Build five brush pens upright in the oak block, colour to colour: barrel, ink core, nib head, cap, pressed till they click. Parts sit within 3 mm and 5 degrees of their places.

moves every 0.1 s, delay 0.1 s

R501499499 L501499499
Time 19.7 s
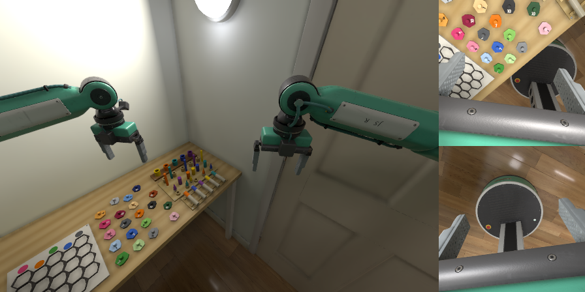C534 R543579337500600500599500487110e628542305 L426582355500600500599500487110e356541295 E507535

R501498499 L501498499
R501495499e500497501 L501495499e501495502
R501490498e500492501 L501490498e501490502
R501486498e500487500 L501486498e501486502
R501483498e500484500 L501482498e501483502
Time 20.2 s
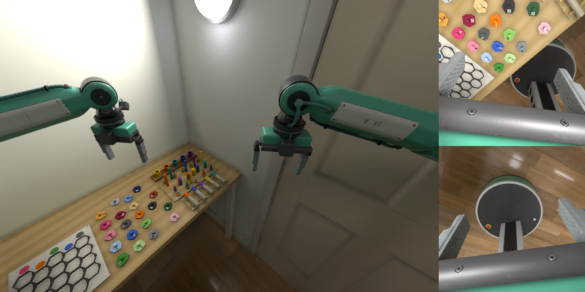C534 R543579337500600500599500487110e628543304 L426583355500600500599500487110e356541295 E507535

R500479499e499480501 L501478499e501479502
R500475499e499477501 L501474499e502476502
R501472499e499477500 L500472499e502476502
R501475499e499479500 L500474499e502479502
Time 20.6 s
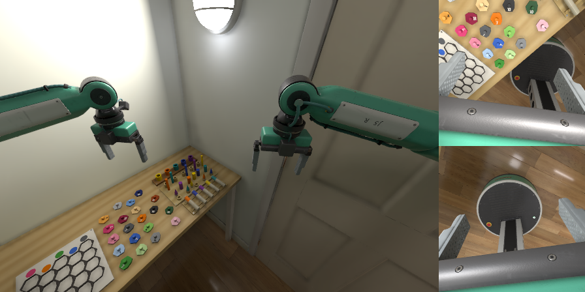C534 R543578337500600500599500487110e628542305 L426582355500600500599500487110e356541295 E507535

R501480498e499483501 L501479498e501482502
R501481498e500483501 L501481498e501481502
R501479499e500481501 L501479499e501479502
R501478499e500479501 L501477499e501478502
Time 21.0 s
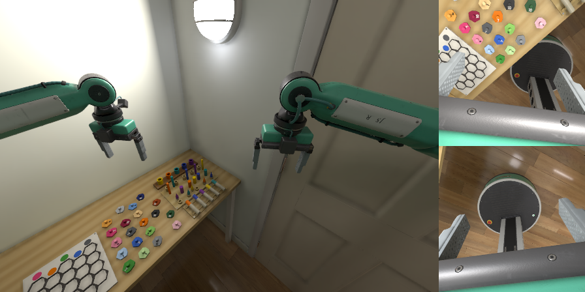C534 R543577337500600500599500487110e628540304 L426581355500600500599500487110e356539295 E507535

R501478498e500479501 L501477498e501478502
R501478498e500479501 L501477498e501477502
R501477498e499479501 L501477499e502477502
R501478499e499480501 L501478499e502479502
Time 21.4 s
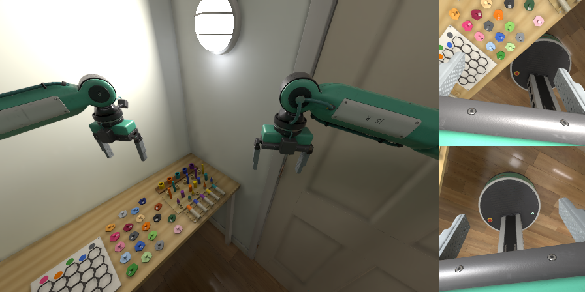C534 R543577337500600500599500487110e628541304 L426581355500600500599500487110e357539295 E507535

R501480499e499481501 L501480499e501481502
R500481499e500481501 L501480498e501480502
R500479498e500480501 L501478498e501478502
R501477498e500479501 L501477498e501477502
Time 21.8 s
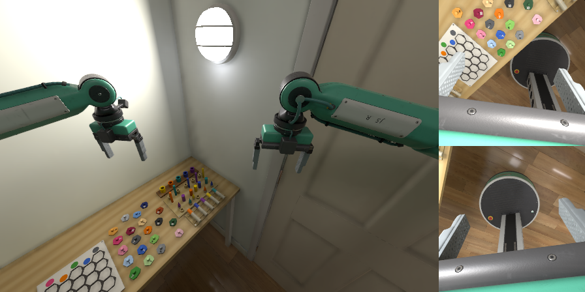C534 R543577337500600500599500487110e628542304 L426581355500600500599500487110e356540295 E507535

R501475498e500478500 L501475499e502477502
R501480499e500481500 L501479499e502480502
R501483499e500484501 L501482499e501483502
R501481499e500483501 L501481499e501481502
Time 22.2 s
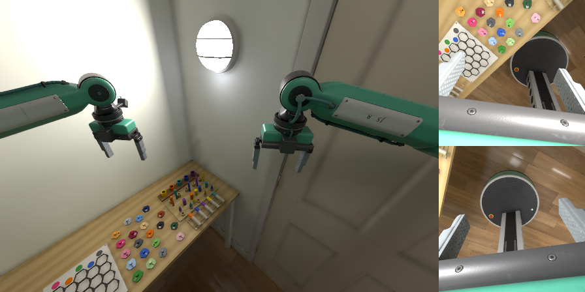C534 R543577337500600500599500487110e628541304 L426580355500600500599500487110e357540295 E507535

R501480498e500482501 L501480498e501480502
R501479498e500481501 L501479498e501479502
R501478498e500479501 L501477498e501478502
R501477498e499478500 L501476498e502477502
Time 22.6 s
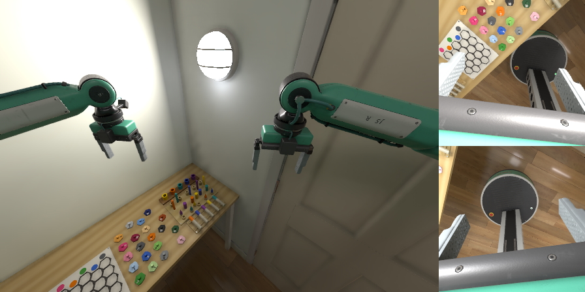C534 R543577337500600500599500487110e628542304 L426581355500600500599500487110e356541295 E507535

R501479498e499481500 L501479498e502480502
R501483499e500485501 L501483499e501484503
R501484499e500484501 L501484499e501482503
R501485499e500484501 L501485499e501480502
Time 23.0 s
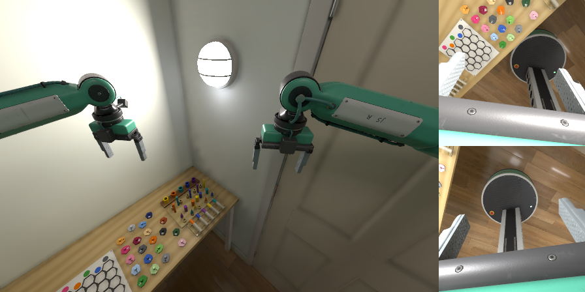C534 R543577337500600500599500487110e628541304 L426581355500600500599500487110e356540295 E507535

R501488498e500488501 L501488498e501485502
R501493498e500494501 L501492498e501492502
hold
hold
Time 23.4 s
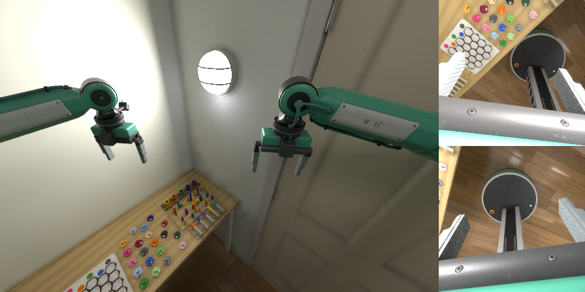C534 R543579337500600500599500487110e628543304 L426583355500600500599500487110e356541295 E507535

R501493499
R501485498
R501476498e498477495
R501470498e497470493
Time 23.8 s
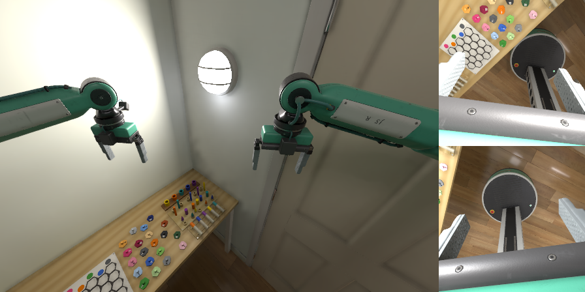C534 R543577337500600500599500487110e628541304 L426583355500600499599500487110e356541294 E507535

R501466498
R500468498e495479496
R501475499e496478494
R501483498e497483495
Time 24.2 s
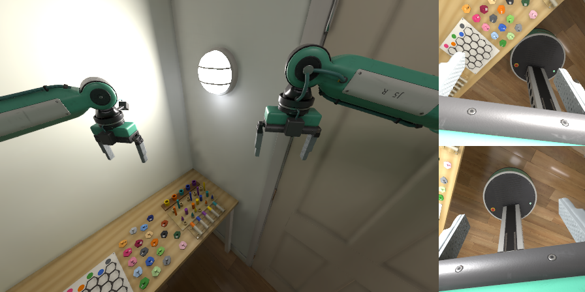C534 R543563337500600500599500487110e627530302 L426582355500600500599500487110e356541295 E507535

R501491498e498492498
hold
hold
hold
hold
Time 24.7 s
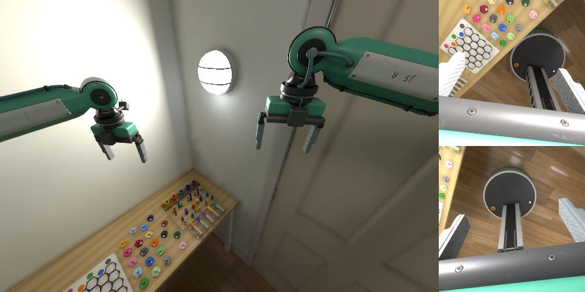C534 R543559337500600500599500487110e626525300 L426583355500600500599500487110e356541295 E507535

R502499497
hold
R502498497
hold
hold
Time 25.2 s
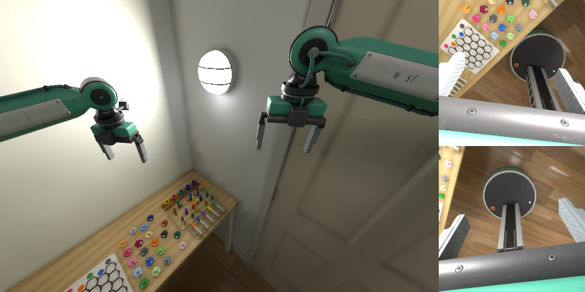C534 R543559337500600500599500487110e626525300 L426582355500600500599500487110e356541295 E507535

hold
B501501502
B503503509
B505507521
B508512532
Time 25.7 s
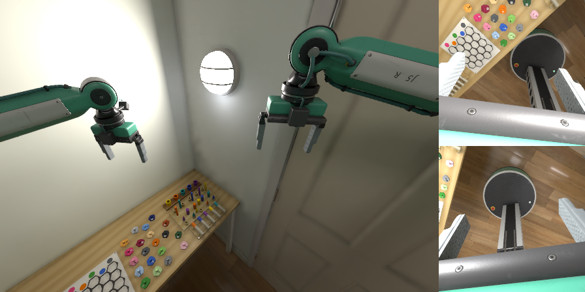C534 R543559337500600500599500487110e626525299 L426582355500600500599500487110e356541296 E507535

B511516543
B514520552
B516523561
B517526567
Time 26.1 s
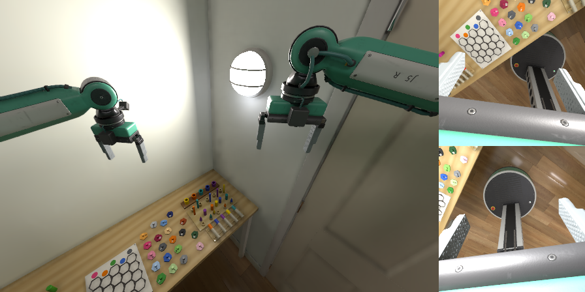C534 R543559337500600500599500487110e628525296 L426582355500600500599500487110e359541297 E507535

B518527572
B519529577
B519529578
B519529578
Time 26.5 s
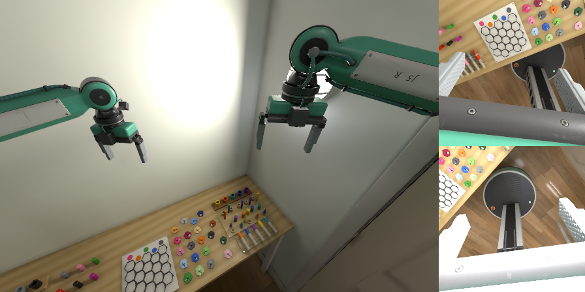C534 R543559336500600500599500487110e629525294 L426582355500600500599500487110e359541297 E507535

B519529577
B518528573
B517526568
B516522561
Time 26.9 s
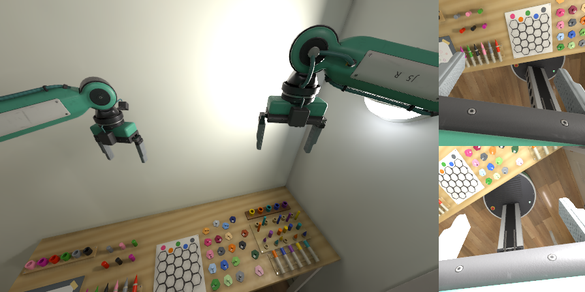C534 R543559336500600499599500487110e630525294 L426583355500600499599500487110e360541296 E507535

B514519552
B511516543
B508512532
B505508522
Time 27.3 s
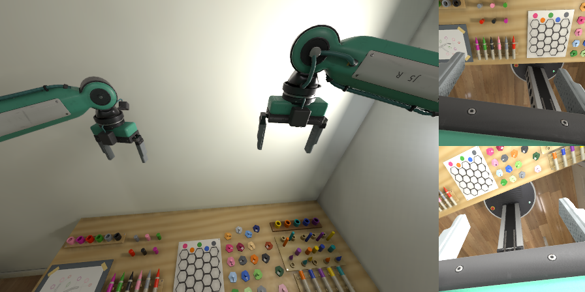C534 R544559336500600499599500487110e629525296 L427583355500600500599500487110e359541295 E507535

B503504511
hold
hold
hold
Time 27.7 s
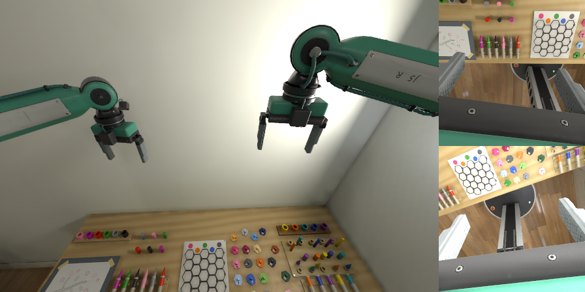C534 R544559336500600500599500487110e627525299 L427582355500600500599500487110e357541295 E507535

R500500499
hold
hold
hold
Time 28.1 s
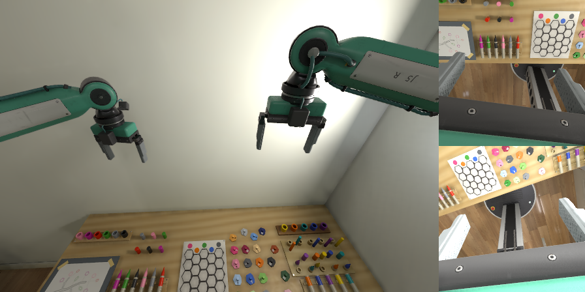C534 R543559337500600500599500487110e626525300 L426582355500600500599500487110e356541294 E507535

hold
hold
E497505
E489523
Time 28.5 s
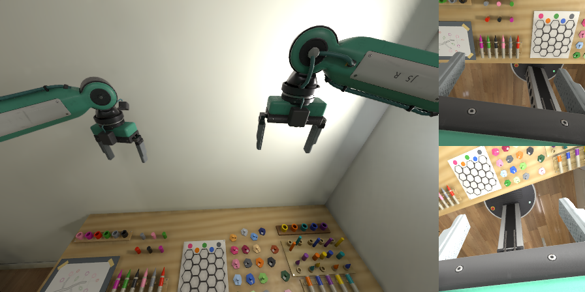C534 R543559337500600500599500487110e626525300 L426582355500600500599500487110e356541294 E507535

E477546
E471559
E475550
hold
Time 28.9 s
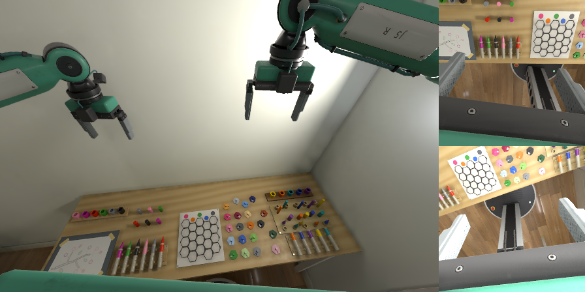C544 R534556342500600500600500496110e620522312 L416580350500600500600500496110e352538283 E502545

hold
hold
hold
hold
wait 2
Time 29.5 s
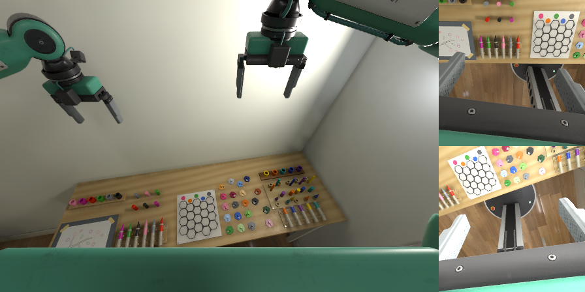C548 R530555344500600500600500500110e617521317 L412579348500600500600500499110e350537279 E500549

R501500498
R498500497499501502500
R494502496498501504500
R489503494497502506500
R484504492496503508500
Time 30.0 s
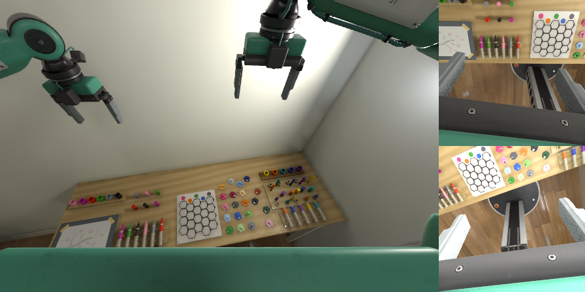C548 R528556343496600498600504498110e617522318 L412579348500600500600500499110e350537279 E500549

R480504490494504511500
R476504487493505513500
R472503485490507515500
R468500483488509517500
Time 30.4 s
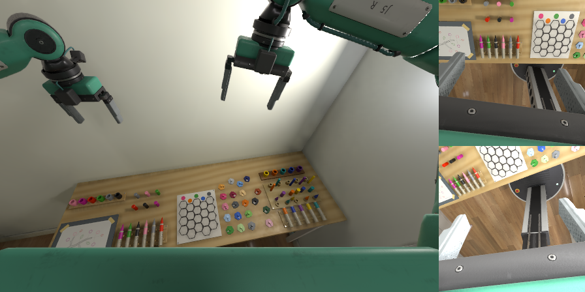C548 R518558338479597489598520490110e617527320 L412579348500600500600500499110e350537279 E500549

R465496481485510519500
R464492479482511521500
R463486479479512522500e498533509
R464480480475514522500e497536509
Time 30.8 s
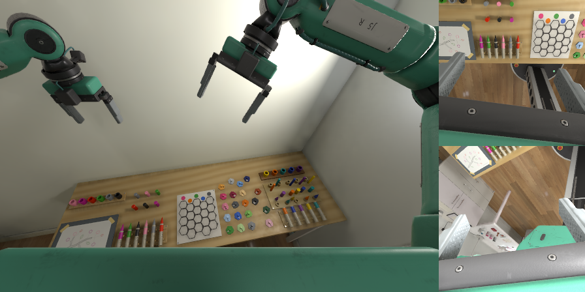C548 R502555331450582473585541468110e616536323 L412579348500600500600500499110e350537279 E500549

R467473482471515522500e498537507
R470466485467515522500e499538505
R475460490463515522500e498541504
R481454497459515522500e498543502
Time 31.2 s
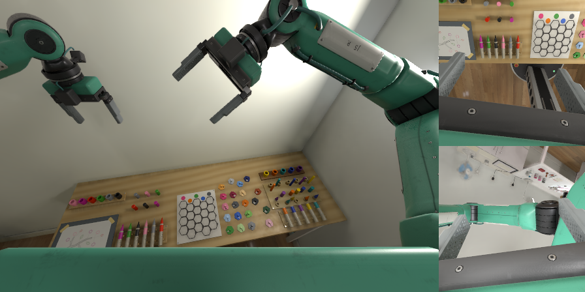C548 R487543324421545458560542432110e615550326 L412579348500600500600500499110e350537279 E500549

R489451505456514522500e497545500
R497450514452513522500e496548498
R505452524449511522500
R513457533447508522500
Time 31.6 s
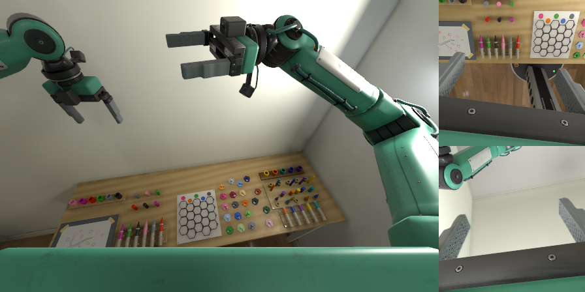C548 R483522329407489465535499406110e614568326 L412579348500600500600500499110e350537279 E500549

R521465542445506522500
R527476549443505521500
R531491554443503521500
R533508557442502520500
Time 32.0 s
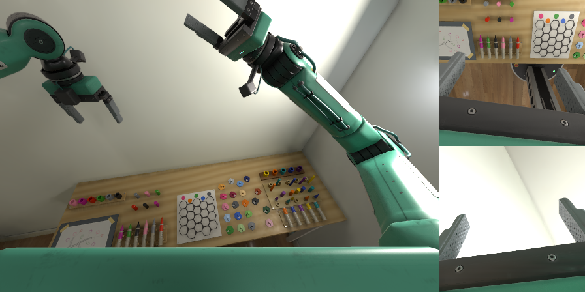C548 R492509348416446502538439431110e613587322 L412578348500600500600500499110e350537279 E500549

R533525557441501519500
R531542553442500517500e489546478
R529559546442499516500e488547475
R528573537443499514500e490545472
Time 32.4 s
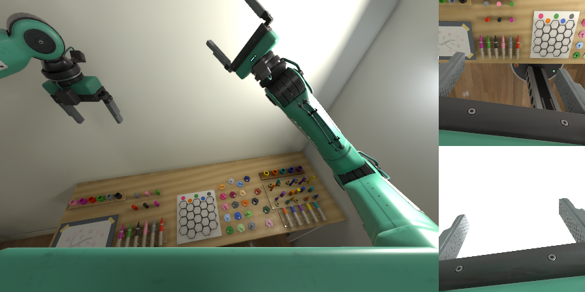C548 R505523372431450552558418498110e610607314 L412579348500600500600500499110e350537279 E500549

R529583528446501512500e491542468
R533589518449504509500e492540464
R538592510454507506500e494537462
R545591504459509503500e496534460
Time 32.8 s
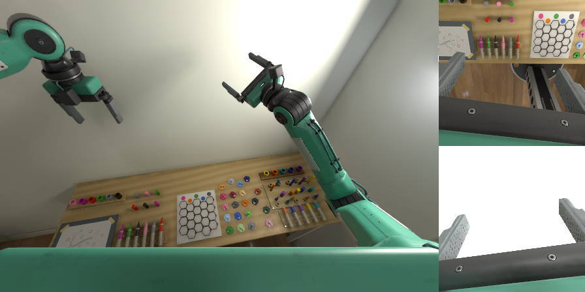C548 R518560384438492578570450551110e606625300 L412579348500600500600500499110e350537279 E500549

R551589499465511499500e497530458
R557586493469513496500e498526457
R561583487471515495500e499522457
R563580481473515494500e500518458
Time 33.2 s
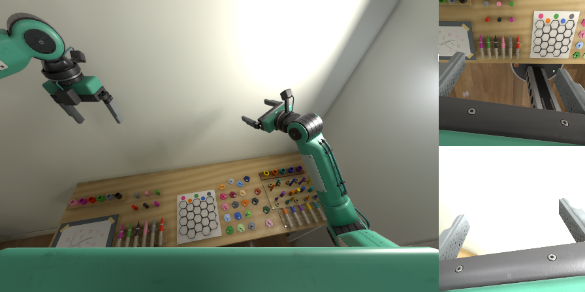C548 R541599382452535581580478556110e605639281 L412579348500600500600500499110e350537279 E500549

R563576474474514493500e500515459
R561571466475513493500e500512460
R558565460476512493500e501509461
R554559456477512493500e501507464
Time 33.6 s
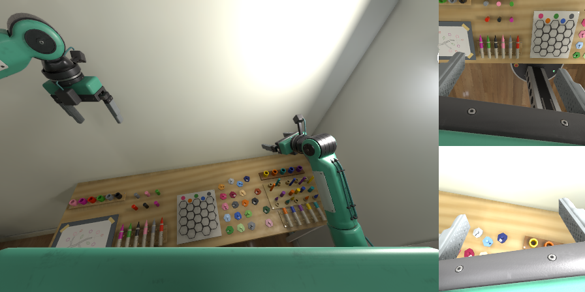C548 R566631370472567568588491546110e606646262 L412579348500600500600500499110e350537279 E500549

R551552453477511494500e501505466
R546546452478510495500e501503469
R542539452480509495500e501501471
R537533453482508495500e501500473
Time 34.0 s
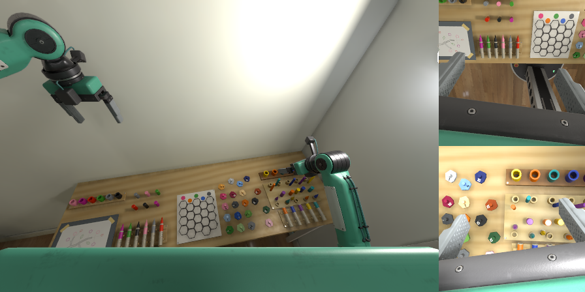C548 R587653350486588545594498533110e606648245 L412578348500600500600500499110e350537279 E500549

R533527455484507496500e501499475
R529522458485507496500e501499478
R525517462487506497500e501498482
R520513467489505497500e501498485
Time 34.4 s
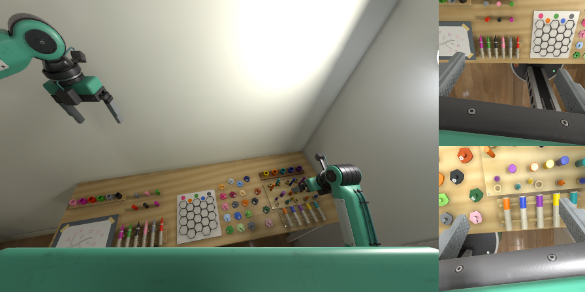C548 R600665331494597524597500523110e606648233 L412579348500600500600500499110e350537280 E500549

R516510472491504498500e501498488
R513507478493503499500e501499491
R509505484495502499500e501499494
R506502490497501499500e501499498
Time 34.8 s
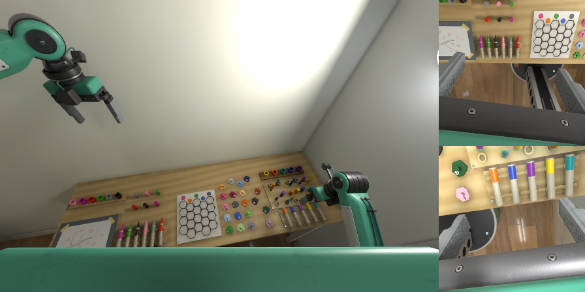C548 R606669320497599512598500518110e606647227 L412579348500600500600500499110e350537280 E500549

R503501495
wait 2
R500499499
hold
R500499499
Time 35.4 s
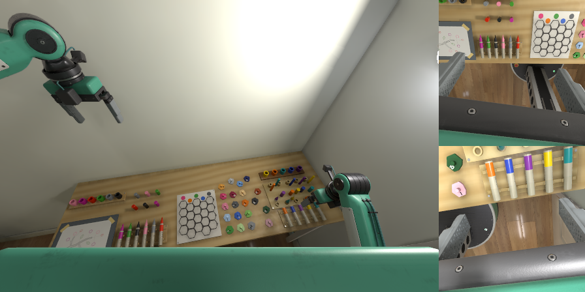C548 R607669318498599510598500518110e606647225 L412579348500600500600500499110e350537280 E500549

R499499500
hold
hold
R501492498498500500500e512495506
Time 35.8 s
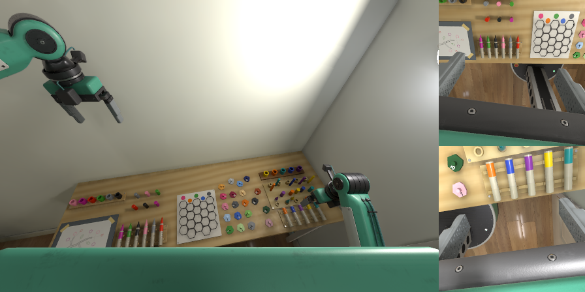C548 R607669318498599510598500518110e606647225 L412579348500600500600500499110e350537280 E500549

R502488499496500499500e525489510
R508499504493500499500e534484516
R515515509489500498460e538480522
R521529513486500498460e540475531
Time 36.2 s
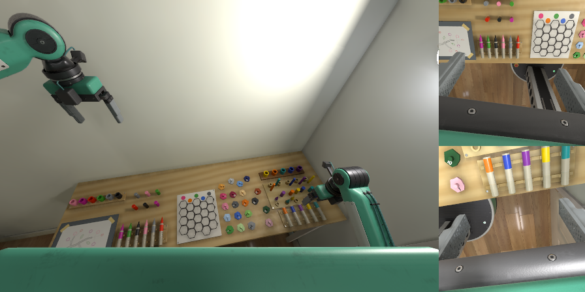C548 R609668320500600502598500518108e616643229 L412579348500600500600500499110e350537280 E500549

R525538516484501497460e538473539
R527541517483501497460e529476545
R527542516483500497473e511487547
R523543514484500497500
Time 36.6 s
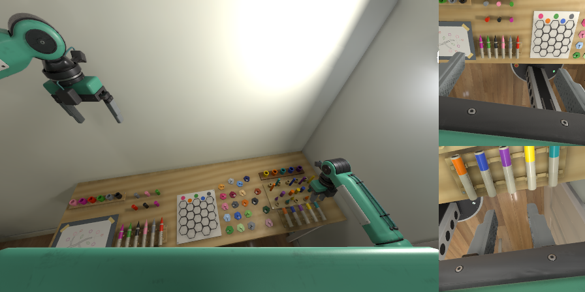C548 R621688328504596473599500517031e631631250 L412579348500600500600500499110e349537279 E500549

R519545511485500497500
R513547507486500498500
R508547504488500498500
R503538501492500498500
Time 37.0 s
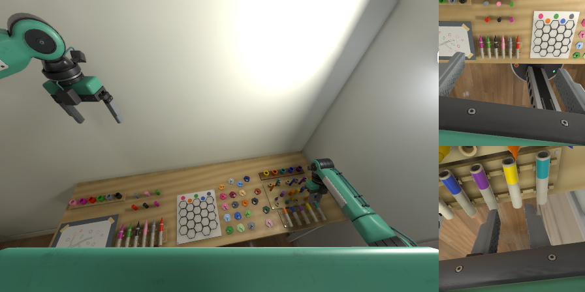C548 R628708331507588453599501516031e623634268 L412579348500600500600500499110e350537279 E500549

R500524499496499499500
R499512498498499499500
hold
hold
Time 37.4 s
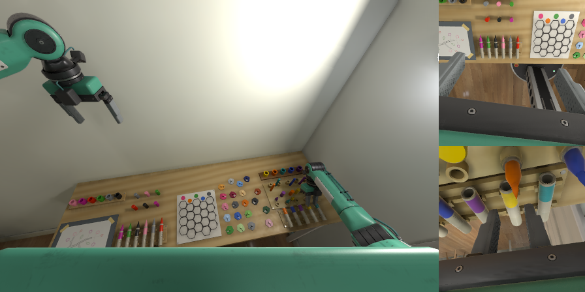C548 R628715331509585449599500517031e619635272 L412579348500600500600500499110e350537279 E500549

hold
hold
hold
R500505499
